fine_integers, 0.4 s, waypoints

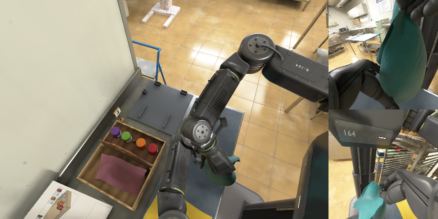R 295 9 262, -32 -38 -87, -77 64 0, 0, tips 14 40 101, 17 50 105, 3 46 104, -11 43 102, -23 45 92. L 341 -18 119, -42 22 -88, 47 88 0, 81, tips 13 11 103, 18 -89 104, 3 -90 105, -11 -90 102, -23 -88 85. Base. Camera 391 239 857, 29 -44 -85, -86 -51 -3
29532,928,26222,11310,-24041,2965,0,1406,3953,10088,1677,5015,10537,312,4572,10431,-1055,4344,10221,-2317,4470,9191,34081,-1808,11929,-6477,-25747,-1608,8060,1274,1084,10299,1768,-8911,10422,328,-8950,10528,-1055,-9041,10206,-2334,-8824,8549,0,0,0

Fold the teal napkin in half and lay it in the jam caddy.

29544,904,26218,11312,-24042,2967,0,1420,4693,9766,1697,3976,10207,333,4390,10348,-1056,4396,10221,-2299,4519,9191,33348,-1431,11957,-6563,-25637,-1684,8060,1263,1030,10359,1786,-8906,10452,331,-8929,10524,-1048,-9037,10210,-2326,-8848,8555,6,-9,-1
